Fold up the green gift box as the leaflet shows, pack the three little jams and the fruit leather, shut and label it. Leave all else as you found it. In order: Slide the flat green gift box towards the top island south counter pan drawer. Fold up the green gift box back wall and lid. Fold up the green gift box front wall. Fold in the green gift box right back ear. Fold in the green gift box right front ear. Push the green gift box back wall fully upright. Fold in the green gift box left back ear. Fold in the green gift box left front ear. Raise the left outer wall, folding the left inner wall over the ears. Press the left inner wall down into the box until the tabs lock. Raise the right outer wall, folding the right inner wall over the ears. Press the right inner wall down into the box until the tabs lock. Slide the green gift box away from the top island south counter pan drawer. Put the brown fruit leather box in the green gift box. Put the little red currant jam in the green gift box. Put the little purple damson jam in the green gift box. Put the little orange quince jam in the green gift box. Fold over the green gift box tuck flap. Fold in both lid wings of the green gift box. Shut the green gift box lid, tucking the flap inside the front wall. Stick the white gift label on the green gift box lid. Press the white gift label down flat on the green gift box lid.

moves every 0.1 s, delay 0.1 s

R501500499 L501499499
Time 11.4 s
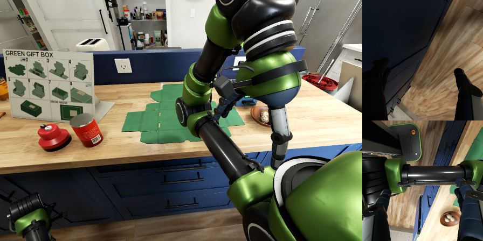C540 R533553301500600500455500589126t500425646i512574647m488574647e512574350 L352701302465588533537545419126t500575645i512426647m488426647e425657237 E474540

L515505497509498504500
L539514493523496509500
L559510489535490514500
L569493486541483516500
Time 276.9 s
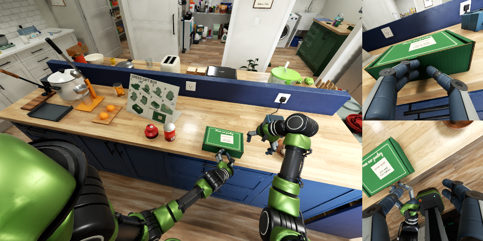C545 R596650356507599512578503437079t500451646i512548647m488547647e579642270 L565690369520521596590536474015t500516646i512484647m488485646e468661270 E525545

L493493474t500524500i500476500m500475500
L490489471t500523500i500478500m500476500
L487486468
L483482467
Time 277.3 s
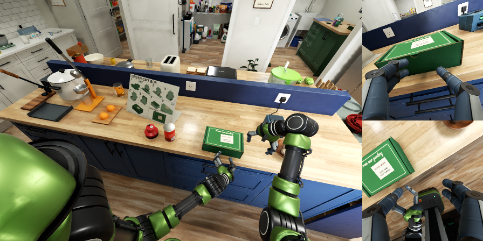C545 R596650356507599512578503437079t500451646i512548647m488547647e579642270 L563688361520521596590536474063t500541646i512460647m488461647e463661266 E525545

L479479469
L475477473
L473475477
L471474480
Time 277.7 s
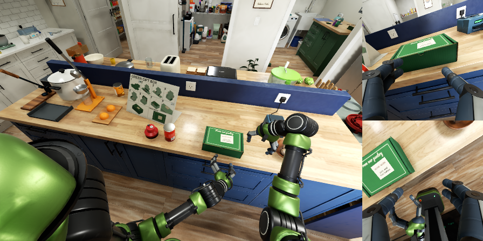C545 R596650356507599512578503437079t500451646i512548647m488547647e579642270 L557681350520521596590536474079t500548646i512453647m488453647e454662260 E525545

L472475483
L479482489
hold
L496496498
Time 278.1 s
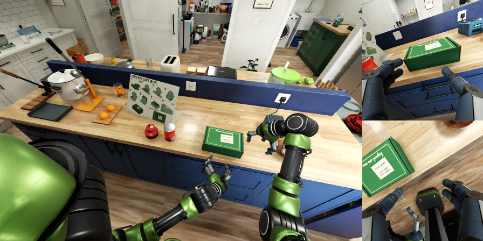C545 R596650356507599512578503437079t500451646i512548647m488547647e579642270 L548673344520521596590536473079t500549646i512453647m488453647e445661255 E525545

hold
hold
hold
hold
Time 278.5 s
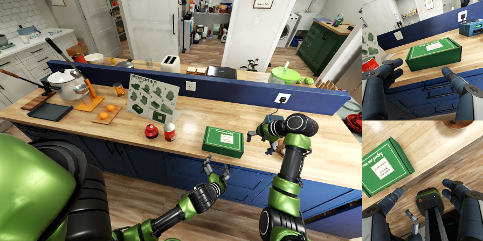C545 R596650356507599512578503437079t500451646i512548647m488547647e579642270 L547673344520521596590536474079t500549646i512453647m488453647e444660255 E525545

hold
L499499499
L499499499
hold
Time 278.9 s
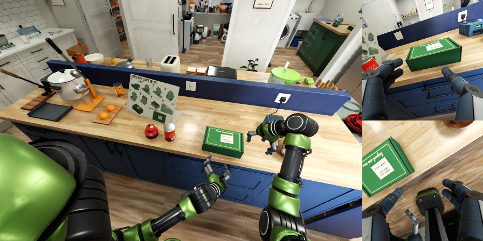C545 R596650356507599512578503437079t500451646i512548647m488547647e579642270 L547673344520521596590536474079t500549646i512453647m488453647e444660255 E525545

hold
hold
hold
hold
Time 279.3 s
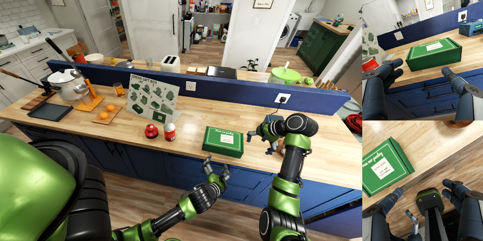C545 R596650356507599512578503437079t500451646i512548647m488547647e579642270 L547672344520521596590536474079t500549646i512453647m488453647e444660255 E525545

done
